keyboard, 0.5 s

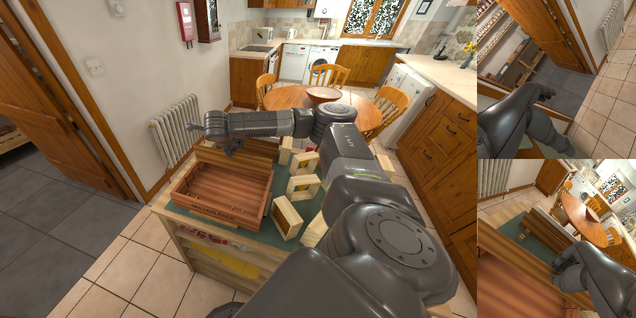R -33 432 520, 4 100 5, 31 -6 95, 0, tips 15 41 124, 23 55 126, 6 55 125, -10 40 59, -21 39 55. L -627 85 0, 1 100 0, 64 0 -77, 96, tips 15 12 123, 21 -106 124, 4 -106 125, -13 -107 122, -28 -104 102. Base. Head -40 41. Camera 616, 0 66 75, 100 0 0

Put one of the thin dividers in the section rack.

R> d1 f12
